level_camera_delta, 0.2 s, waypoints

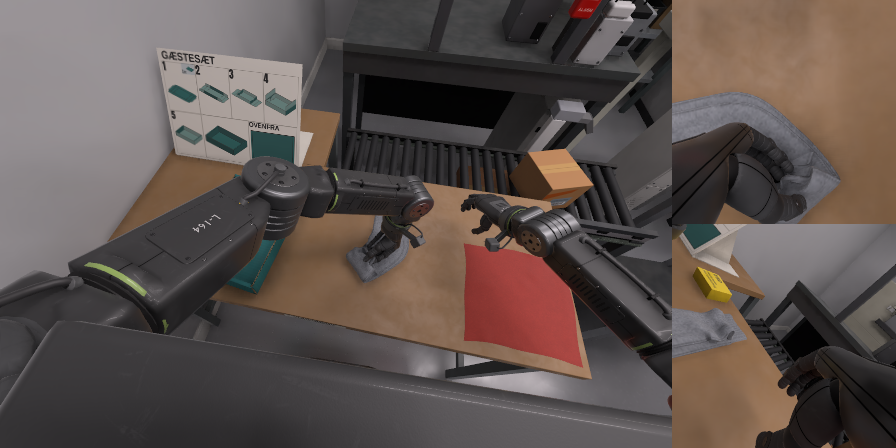R 330 580 363, -5 98 20, -22 -20 95, 47, tips 13 10 104, 18 69 105, 3 69 106, -11 69 102, -23 71 92. L 85 636 282, -70 60 -39, -52 -80 -29, 24, tips 13 -21 105, 17 -57 106, 4 -58 105, -10 -58 102, -23 -60 92. Base. Head 8 59. Camera 1473, 0 86 52, 100 0 0

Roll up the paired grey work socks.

R500500500500500500499t500500500i500500500m500499499r500500500l500500501 L500500500500500500501t500500500i500500499m500500500r500500500l501500500 B500500500
